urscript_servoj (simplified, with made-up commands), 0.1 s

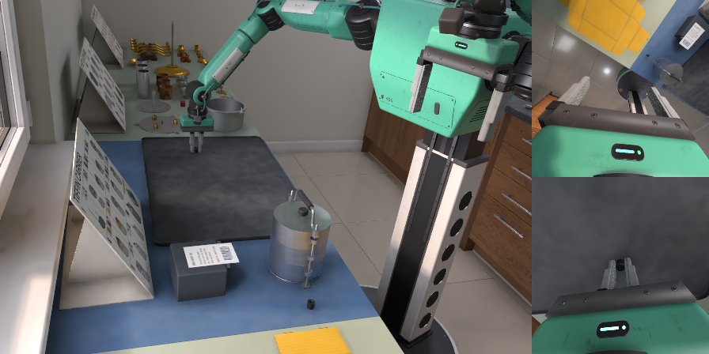R joints 50 85 -97 82 -85 42 -76, 358 -690 779, 0 0 -100, 94 -33 0, 16. L joints 111 59 -87 104 -73 107 -132, 532 330 1287, 0 0 -100, 0 -100 0, 110. Torso joints 736. Base. Camera 1168 691 1504, -57 -68 -46, -80 60 10
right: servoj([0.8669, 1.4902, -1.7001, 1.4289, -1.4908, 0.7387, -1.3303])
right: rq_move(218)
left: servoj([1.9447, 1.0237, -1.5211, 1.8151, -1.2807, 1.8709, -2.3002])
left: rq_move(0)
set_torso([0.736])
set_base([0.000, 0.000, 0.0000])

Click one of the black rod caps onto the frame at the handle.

right: servoj([0.8724, 1.4998, -1.6951, 1.4403, -1.4962, 0.7487, -1.3260])
right: rq_move(254)
set_base([0.000, 0.000, -0.0006])
